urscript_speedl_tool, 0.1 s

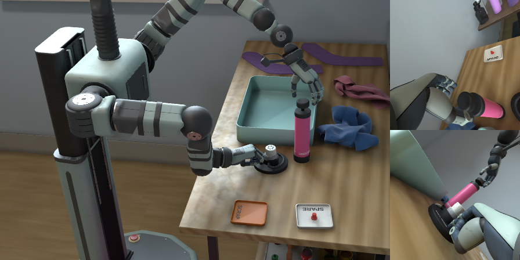R 127 1141 1542, 62 77 13, 76 -64 15, 0, tips 18 37 67, 14 43 105, 5 37 62, -9 34 56. L 269 926 1575, 0 100 0, -72 1 69, 61, tips 13 -3 105, 18 -77 106, 3 -77 106, -10 -75 102. Base. Camera 1158, -4 54 84, 100 7 0

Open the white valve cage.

speedl(in_tool([0.000, 0.000, 0.000, 0.00, 0.00, 0.00]), a=5) # right
rq_move(255) # right
set_thumb([0.000, 0.000, 0.000]) # right
set_index([0.000, 0.000, 0.000]) # right
set_middle([0.000, 0.000, 0.000]) # right
set_ring([0.000, 0.000, 0.000]) # right
speedl(in_tool([0.005, 0.004, -0.032, 0.00, 0.00, 0.00]), a=5) # left
rq_move(28) # left
set_thumb([0.000, 0.000, 0.000]) # left
set_index([0.000, 0.014, 0.001]) # left
set_middle([0.000, 0.000, 0.000]) # left
set_ring([0.000, 0.000, 0.000]) # left
set_base([0.000, 0.000, 0.00])
